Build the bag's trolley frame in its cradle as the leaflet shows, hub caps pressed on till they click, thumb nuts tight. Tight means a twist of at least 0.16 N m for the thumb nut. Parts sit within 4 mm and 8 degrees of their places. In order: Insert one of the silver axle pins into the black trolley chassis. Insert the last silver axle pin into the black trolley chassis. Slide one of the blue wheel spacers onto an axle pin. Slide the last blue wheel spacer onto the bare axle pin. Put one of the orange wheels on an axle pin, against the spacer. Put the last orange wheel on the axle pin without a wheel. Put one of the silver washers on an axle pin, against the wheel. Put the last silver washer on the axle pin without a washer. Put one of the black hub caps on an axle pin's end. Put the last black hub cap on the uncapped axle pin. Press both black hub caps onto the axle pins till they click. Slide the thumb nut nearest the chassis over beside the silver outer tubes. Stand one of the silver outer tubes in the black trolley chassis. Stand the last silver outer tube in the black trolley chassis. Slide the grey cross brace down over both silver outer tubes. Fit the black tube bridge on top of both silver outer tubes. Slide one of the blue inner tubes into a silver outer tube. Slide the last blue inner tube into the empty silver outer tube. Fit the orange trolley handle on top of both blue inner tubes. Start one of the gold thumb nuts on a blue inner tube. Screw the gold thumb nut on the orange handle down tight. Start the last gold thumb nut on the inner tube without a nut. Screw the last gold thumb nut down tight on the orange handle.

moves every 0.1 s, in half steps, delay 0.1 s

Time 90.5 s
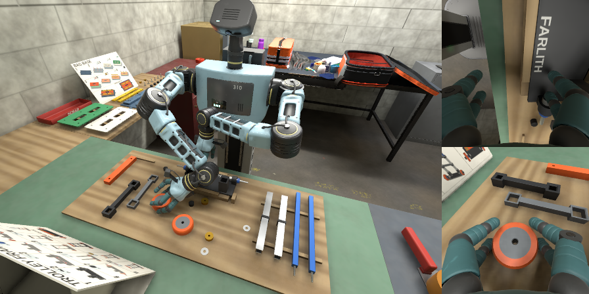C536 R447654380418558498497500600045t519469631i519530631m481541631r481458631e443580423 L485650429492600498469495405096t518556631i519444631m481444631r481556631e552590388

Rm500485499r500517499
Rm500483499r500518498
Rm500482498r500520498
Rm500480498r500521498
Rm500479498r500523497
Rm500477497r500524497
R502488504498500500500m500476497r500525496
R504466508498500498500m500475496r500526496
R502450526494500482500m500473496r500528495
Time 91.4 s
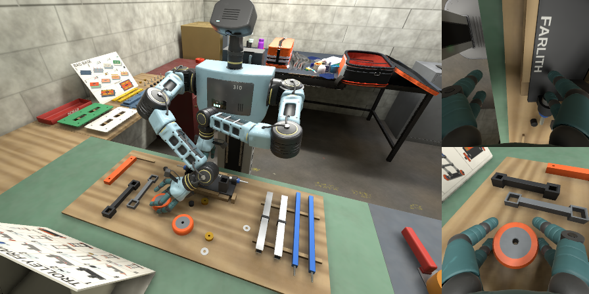C536 R447654380418558497497500600049t519467631i519532631m481541631r481460631e443580423 L485650429492600498469495405096t518556631i519444631m481444631r481556631e552590388

R499446556487502458500m500472495r500529495
R493454578481504434500m500471495r500530494
R489466590477508416500m500469494r500531493
R487478590479510408500m500468494r500532493
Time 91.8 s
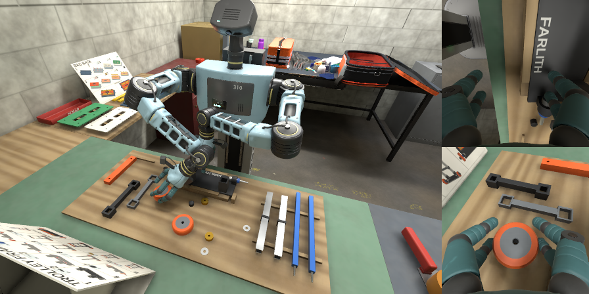C536 R447647387431572493497507600049t519467631i519533631m481541631r481460631e429571428 L485650429492600498469495405096t518556631i519444631m481444631r481556631e552590388

R489484588481514404500m500467493r500534492e334502664
R489488584487514402500m500465492r500535492e357520688
R489490584489514402500m500464492r500536491 Lr500500501
R489494586495514402500m500463491r500537490
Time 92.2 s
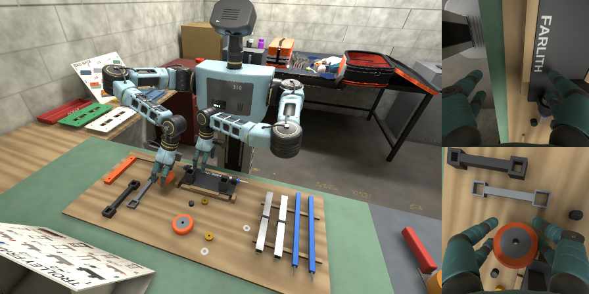C536 R446644402477596486510517598049t519467631i519533631m481541631r481460631e400569454 L485650429492600498469495405096t518556631i519444631m481444631r481556631e552590388

R489498590497514402500m500462490r500538490
R491508592501514406500m500460490r500539489
R497524594503512416500m500459489r500540489
R505538578503508436500m500458488r500541488
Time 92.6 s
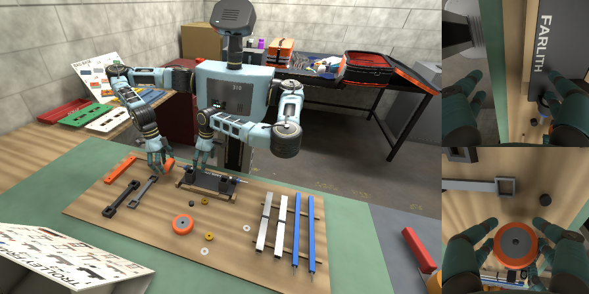C536 R445644416531594483526509596049t519467631i519533631m481540631r481460631e389579490 L485650429492600498469495405096t518556631i519444631m481444631r481556631e553591388

R515550548501506464500m500457487r500542487 Lr500499500
R516546520m500456487r500543487
Rm500455486r500544486
hold
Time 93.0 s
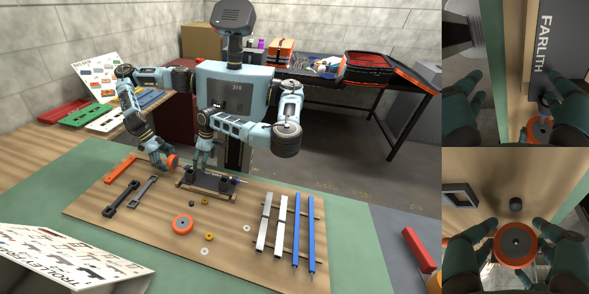C536 R447652426555582482531500595049t519467631i519533631m481540631r481460631e390583504 L485650429492600498469495405096t518556631i519444631m481444631r481556631e553591388

R502502504500500500500m500454485r500545486
Rr500546485
R502498502 Lr500500499
R502498500
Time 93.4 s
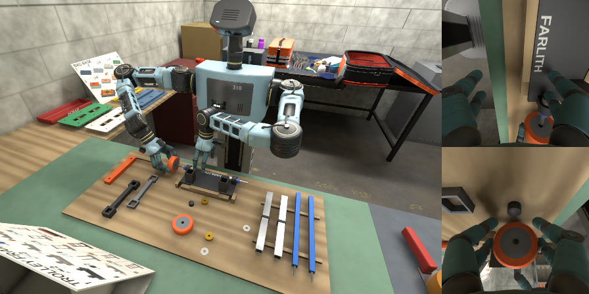C536 R448653426555581482531500595049t519467631i519533631m481540631r481460631e390583503 L485650429492600498469495405096t518556631i519444631m481444631r481556631e552591388

hold
R504498498500498500500
R508498498
R512498496
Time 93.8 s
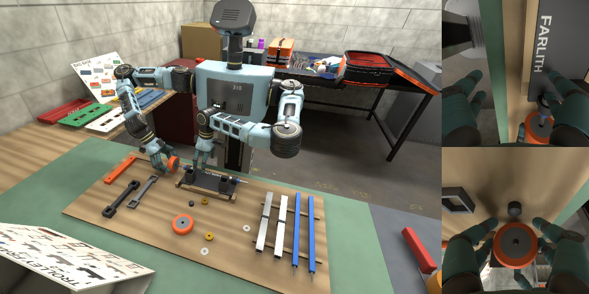C536 R448653426555581482531500595049t519467631i519533631m481540631r481460631e390583503 L485650429492600498469495405096t518556631i519444631m481444631r481556631e552591388

R514498498
R516498498 Lr500500501
R516498498
R516498496
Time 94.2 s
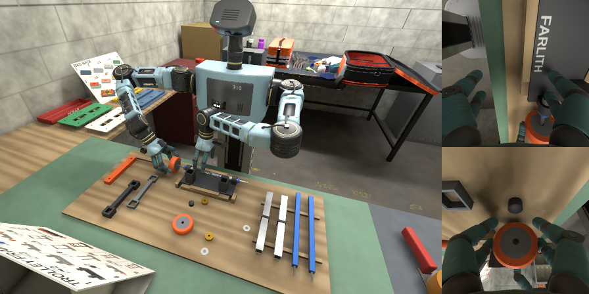C536 R449653425556581483530500595049t519467631i519533631m481540631r481460631e390583501 L485650429492600498469495405096t518556631i519444631m481444631r481556631e552591388

R516498496
R516498496
R516498498 Lr500501500
R516498498
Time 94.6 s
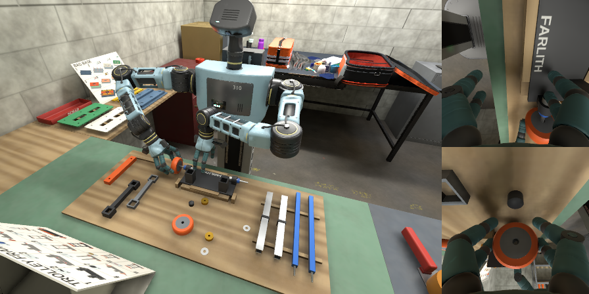C536 R452653425556581483530500595049t519467631i519533631m481540631r481460631e389583499 L485650429492600498469495405096t518556631i519444631m481444631r481556631e552591388

R516498498
R516498498
R516498496
R516498496
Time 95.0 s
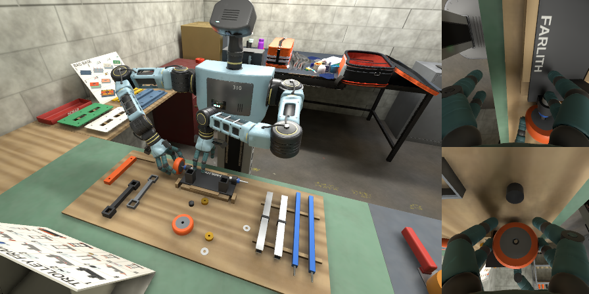C536 R454653424555581483530500595049t519467631i519533631m481540631r481460631e389583497 L485650429492600498469495405096t518556631i519444631m481444631r481556631e552591388

R516498496
R516498498 Lr500500499
hold
hold
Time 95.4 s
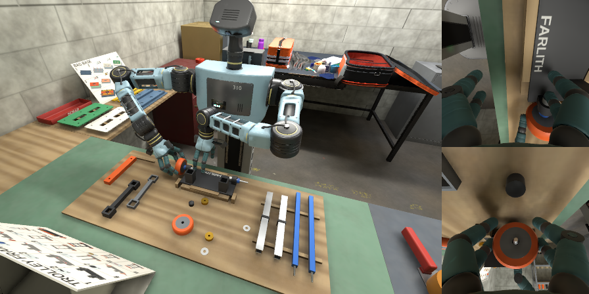C536 R456653423555581483530500595049t519467631i519533631m481540631r481460631e389583495 L485650429492600498469495405096t518556631i519444631m481444631r481556631e552591388

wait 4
R504498500 Lr500499501
hold
hold
hold
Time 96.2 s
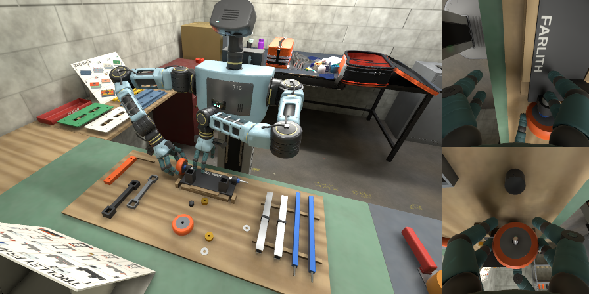C536 R457653423556581483530500595049t519467631i519533631m481540631r481460631e389583494 L485650429492600498469495405096t518556631i519444631m481444631r481556631e552591388

Rt500491500i500509500m500460489r500539489
Rt500482500i500518500m500469495r500531495
Rm500471496r500529496
Rm500472497r500527497
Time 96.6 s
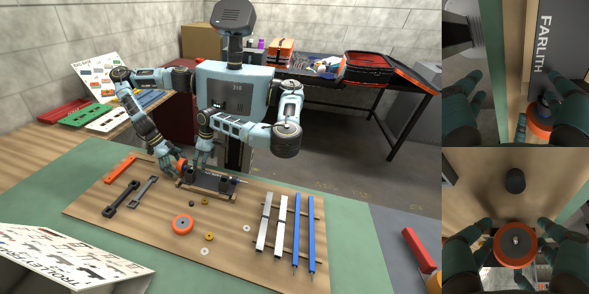C536 R457653423556581483530500595072t519455631i519544632m481541632r481460632e389583494 L485650429492600498469495405096t518556631i519444631m481444631r481556631e552591388

Rm500474497r500525497
Rm500476498r500523498
Rm500478498r500522498
Rm500479498r500520498
Rm500481498r500518498
Rm500483499r500516499
Rm500485499r500514499
Rm500487499r500512499
Rm500489499r500510499
Rm500490499r500508499 Lr500500499
Rm500492499r500507499
Rm500494500r500505500
Rm500496500r500503500
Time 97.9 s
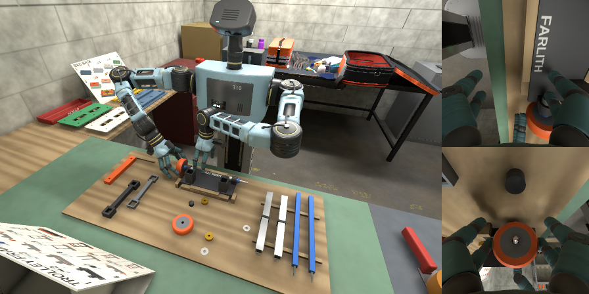C536 R457653423556581483530500595084t519450631i519550631m481541632r481458632e389583494 L485650429492600498469495405096t518556631i519444631m481444631r481556630e552591388

Rm500497500r500502500
Rm500499500r500500499
Rm500501500r500498500 Lr500500501
Rm500502499r500497500
Rm500503499r500495500
Rm500505499r500494499
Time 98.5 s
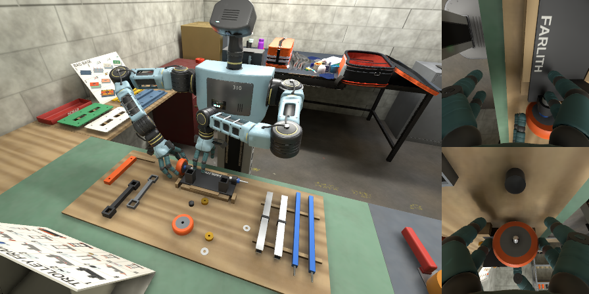C536 R457653423556581483530500595084t519450631i519550631m481543632r481456632e389583494 L485650429492600498469495405096t518556631i519444631m481444631r481556631e552591388

Rm500506500
Rm500505500r500496500
Rr500498500
hold
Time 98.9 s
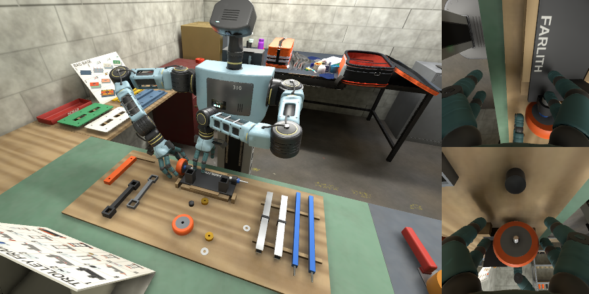C536 R457653423556581483530500595084t519450631i519550631m481549631r481451631e389583494 L485650429492600498469495405096t518556631i519444631m481444631r481556631e552591388

Rm500501500
hold
R498492502 L504488500
R492478504 L506466500500502500500
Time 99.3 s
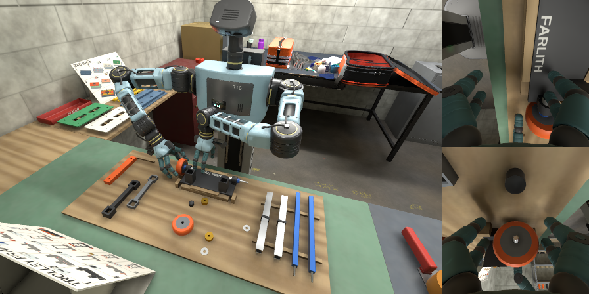C536 R457653423556581483530500595084t519450631i519550631m481550631r481450631e389583494 L485650429492600498469495405096t518556631i519444631m481444631r481556631e552591388

R476462510 L506440486492510498500
R456450517 L503420464482522496500
R434448523 L497422434468536492500
R420458529 L487440406458548489500
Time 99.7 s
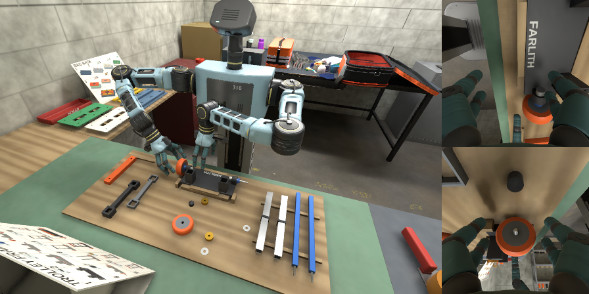C536 R453648424555581482530500595084t519450631i519550631m481550631r481450631e390582500 L485642427492600494464492407096t518556631i519444631m481444631r481556631e553586387

R418470527 L480464388452554483500
R428482525 L476484380448558479500
R450490517 L476494380446560473500e476450510
R474496510 L476498382444560469500e470450514
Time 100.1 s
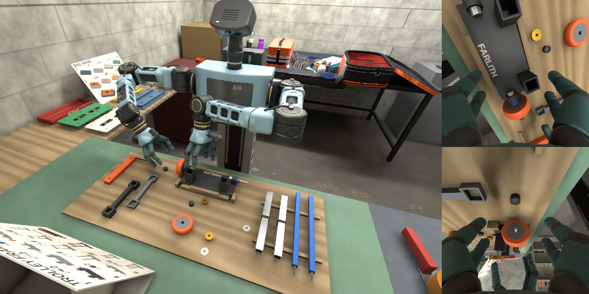C536 R440642428556581482530500595084t519450631i519550631m481550631r481450631e392582511 L482634409495596471438475426096t518556631i519444631m481444631r481556631e551576387

L476500384443558463500
L476502384445554459500
L474504380447552457500
L474506376449548455500
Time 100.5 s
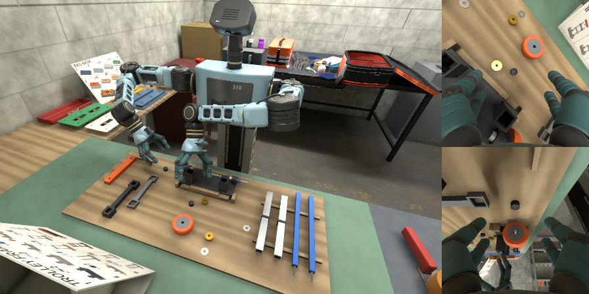C536 R437641430556581483530500595084t519450631i519550631m481550631r481450631e393582513 L478634388499583444412473461096t518556631i519444631m481444631r481556631e546568390

L476520378453542455500
L478538386457534459500
L485554408468524466500
L491560440480516480500
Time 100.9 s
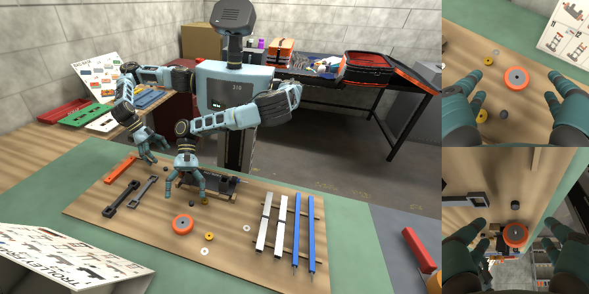C536 R437641430556581483530500595084t519450631i519550631m481550631r481450631e393582513 L473637367503565424401492490096t518556631i519444631m481444631r481556631e539568393

L498548470
L502530490
hold
R502498502
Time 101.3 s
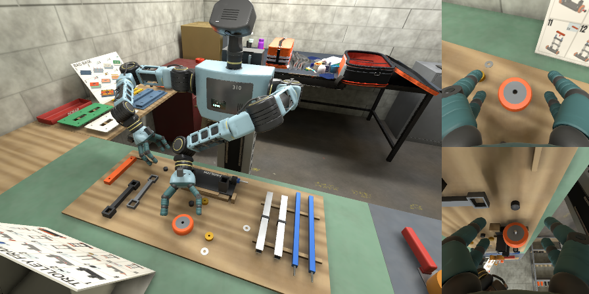C536 R436641430556581483530500595084t519450631i519550631m481550631r481450631e393582513 L472645359503558418400500496096t518556631i519444631m481444631r481556631e535573395

hold
hold
L502514496t500489500i500512500m500512500r500489500
L504530490
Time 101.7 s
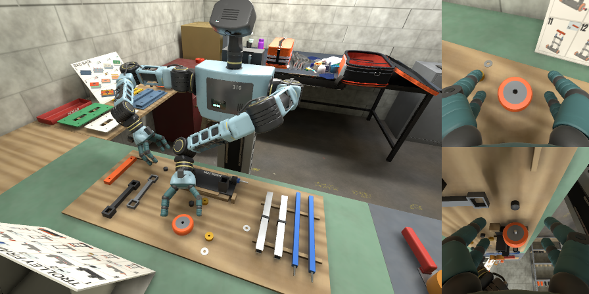C536 R436641430556581483530500595084t519450631i519550631m481550631r481450631e393582513 L472645359502558418400500497095t518555631i519444631m481444631r481556631e535573394

L504542484t500490500i500511500m500512500r500489500
L504542484t500490500i500511500m500512500r500489500
L502534488t500489500i500512500m500512500r500489500
L502524492t500494500i500505500m500501500r500494500
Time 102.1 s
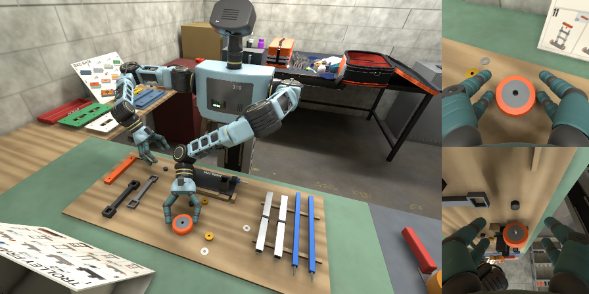C536 R436641430556581483530500595084t519450631i519550631m481550631r481450631e393582513 L472652356503558418400500497065t518540632i519459631m481458631r481543631e534577395

Lt500499500i500505500m500508500r500492500
Lt500493499i500515498m500521498r500480498
L504502500t500484496i500528493m500534493r500468493
Lt500484496i500526492m500535491r500466492
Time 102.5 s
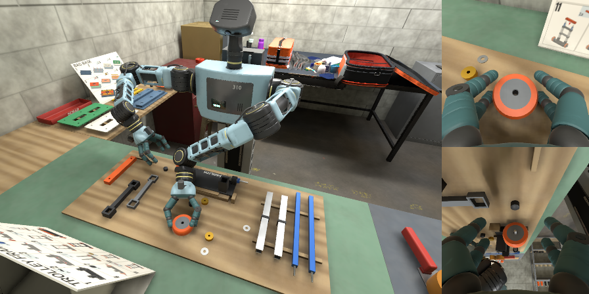C536 R436641430556581483530500595084t519450631i519550631m481550631r481450631e393582513 L472654356503558418400500497045t518532631i519471631m481460631r481541631e534579395

Lt500492498i500514496m500532493r500469494
Lt500510503i500481505m500508500r500491500
Li500477506m500509500r500489500
Li500481504m500511500r500487499
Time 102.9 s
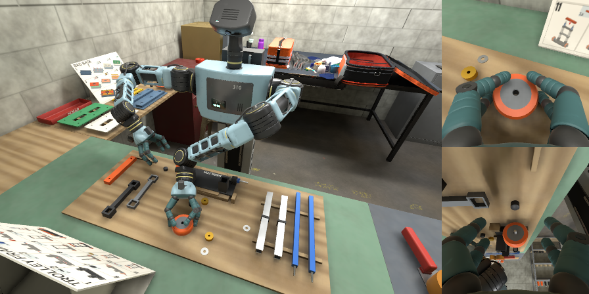C536 R436641430556581483530500595084t519450631i519550631m481550631r481450631e393582513 L472654356502558418400500497031t518527630i519480629m481460631r481542631e534579395

Lm500513499r500485499
Lm500514499r500483499
Lm500516499r500482498
Lm500517499r500480498
Lm500518498r500479497
Lm500520498r500477497
Lm500521498r500476497
Lm500522497r500475496
R506486500 L502488502m500524497r500473496
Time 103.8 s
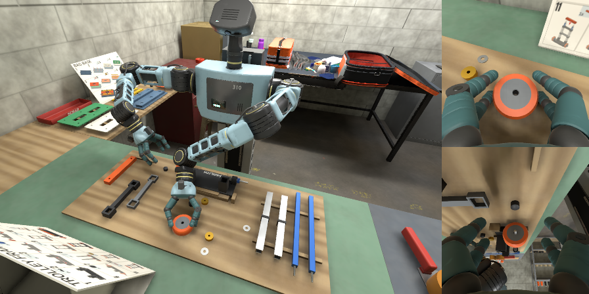C536 R436641430556581483530500595084t519450631i519550631m481550631r481450631e393582513 L472654356502558418400500497049t518533631i519467631m481460631r481541631e534579395

R510466498500500504500 L502468502m500525496r500472495
R536450485502500508500 L508436506504498510500m500526496r500471495
R576448469502500514500 L516402512514494524500m500528495r500470494
R615458452504500520500 L538390521525490538500m500529495r500468494
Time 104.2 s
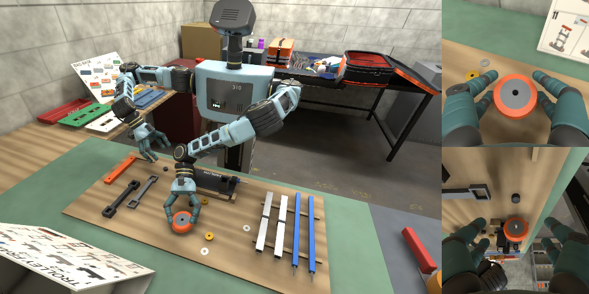C536 R439636428553583483530500595084t519450631i519550631m481550631r481450631e393582513 L472648356501559419400497496049t518533631i519467631m481460631r481540631e535576394

R641474442504500526500e478462332 L567396535535486550500m500530494r500467493e574450473
R655486444506502530500e497446294 L593422547541482557500m500532494r500466493e662448468
R661494454506502534500e529434274 L609448554547478561500m500533493r500465492
R666498472506502534500e571430269 L617470558553476561500m500534492r500464491
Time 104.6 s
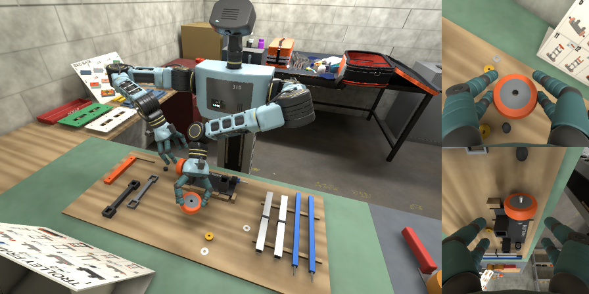C536 R462632419540591486530501595084t519450631i519550631m481550631r481450631e389576488 L483633362489572432405471485049t518533631i519467631m481460631r481540631e555564388

R670496490506502534500e609430278 L617484560559472557500m500535492r500463491
R670502510506502532500e641438300 L615492560563468553500m500537491r500462490
R666512526504502532500e669454324 L613496560567466549500m500538490r500461489
R644542530504500528500e668478360 L613498558569466545500m500539490r500459489
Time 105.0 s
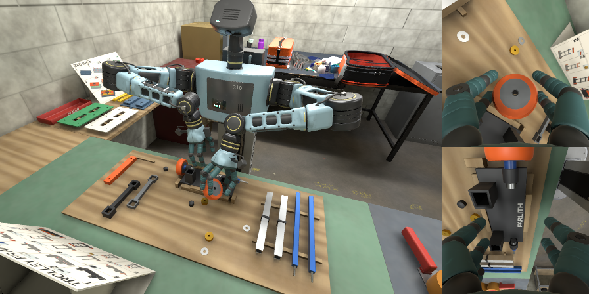C536 R489632417520598491531503595084t519450631i519550631m481550631r481450631e404564449 L502631373471585455423451458049t518533631i519467631m481460631r481540631e588566388

R606578524504500524500e647512396 L611498558571464541500m500540489r500458488
R570596513504500516500e613534430 L611500560573464535500m500541488r500457487
R548586501e579536457 L611502560572466529500m500542487
R532558496500500504500e550530473 L609514562572468525500m500544487r500456486
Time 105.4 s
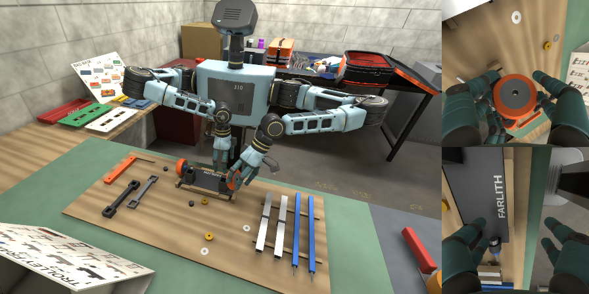C536 R508644420506600494531504595084t519450631i519550631m481550631r481450631e430564429 L521631383457589483447460426050t518533631i519467631m481460631r481540631e616573403

R516530496498500500500e526516488 L607534564570470519500m500544486r500455486
R506510500e506506496 L589562561564474515500m500545486
L559592547554478509500m500546485r500454485
L528602532540486505500
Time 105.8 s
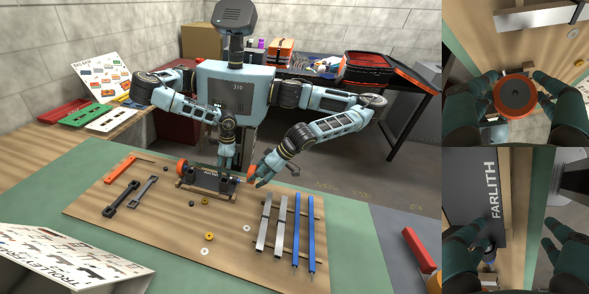C536 R511650419505600493531505595084t519450631i519550631m481550631r481449631e436567426 L538637393447584509464488407050t518533631i519467631m481460631r481540631e632580424

L506592518
L498562510
L498532506502498498500
hold
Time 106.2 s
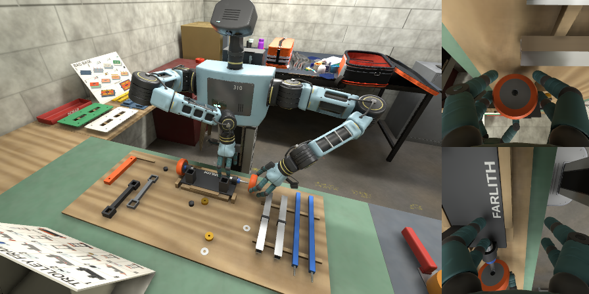C536 R511650419505600493531505595084t519450631i519550631m481550631r481450631e436567426 L539652396445582518468500405050t518533631i519467631m481460631r481540631e632582424

hold
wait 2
Rr500499500
L496498502
hold
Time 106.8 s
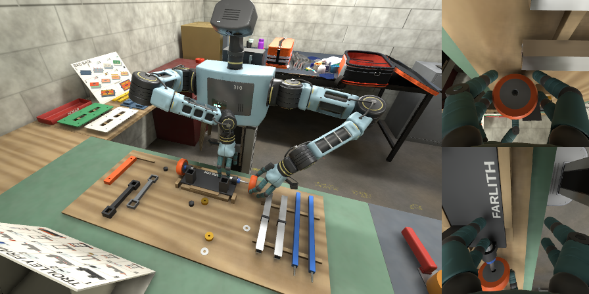C536 R511650419505600493531505595084t519450631i519550631m481550631r481450631e436567426 L539653396445582518469500405050t518533631i519467631m481460631r481540631e632582423

L496498502
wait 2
L498496502
L496494504500500502500
L494494504
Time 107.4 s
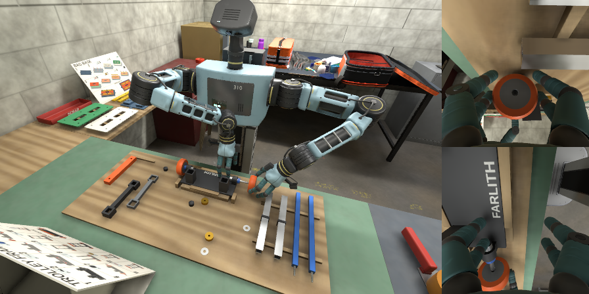C536 R511650419505600493531505595084t519450631i519550631m481550631r481449631e436567426 L539652396445582518469500405050t518533631i519467631m481460631r481540631e631582423

L490496506
L488498506
L486498506
L484498506
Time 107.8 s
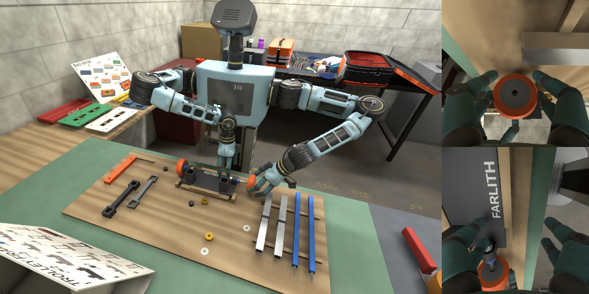C536 R511650419505600493531505595084t519450631i519550631m481550631r481449631e436567426 L538652397445581518469500405050t518533631i519467631m481460631r481540631e631582422

L484498506
L486498506
L486498508
L486498508
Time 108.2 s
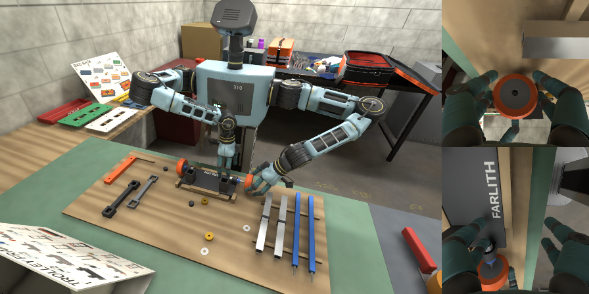C536 R511650419505600493531505595084t519450631i519550631m481550631r481449631e436567426 L535652398445582518469500405050t518533631i519467631m481460631r481540631e630582420

L484498508
L484498506
L486498506
L486498506
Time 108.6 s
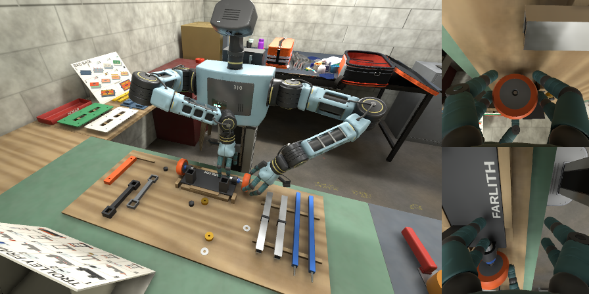C536 R511650419505600493531505595084t519450631i519550631m481550631r481449631e436567426 L533652398445581518469500405050t518533631i519467631m481460631r481540631e629582419

L486498506
L486498508
L488498506
hold
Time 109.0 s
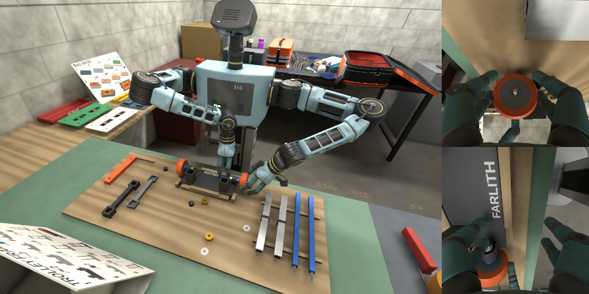C536 R511650419505600493531505595084t519450631i519550631m481550631r481449631e436567426 L530652399445581518469500405050t518533631i519467631m481460631r481540631e628582417

hold
hold
Lt500508499i500492500m500540489r500461489
Lt500518500i500482500m500531495r500469495
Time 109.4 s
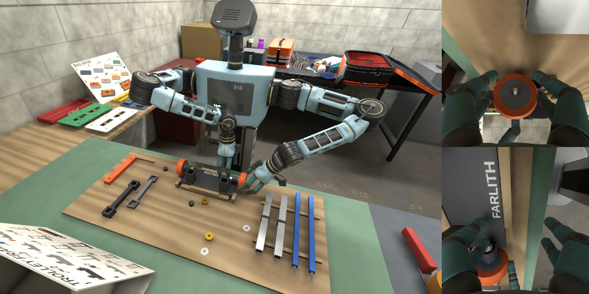C536 R511650419505600493531505595084t519450631i519550631m481550631r481449631e436567426 L530652399445581518469500405050t518533631i519467631m481460631r481540631e627583416

Li500484500m500529496r500471496
Lm500528497r500473497
L498498502m500526497r500475497
Lm500524497r500476497
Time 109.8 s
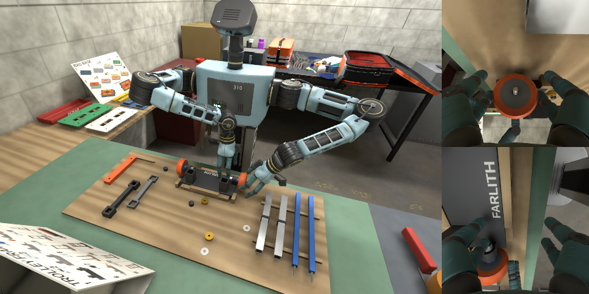C536 R511650419505600493531505595084t519450631i519550631m481550631r481449631e436567426 L530652399445581518469500405084t518550632i519450631m481460632r481541632e627583416

Lm500522498r500478498
Lm500520498r500480498
Lm500518499r500482499
Rr500501500 Lm500517499r500484499
Lm500515499r500485499
Lm500513499r500487499
Lm500511499r500489499
Lm500509500r500491500
Lm500507500r500493500
Rr500499500 Lm500506500r500495500
Lm500504500r500496500
Lm500502500r500498500
Lm500500499r500499499
Lm500499499r500501499
Rr500501500 Lm500498499r500502499
Lm500497500r500504500
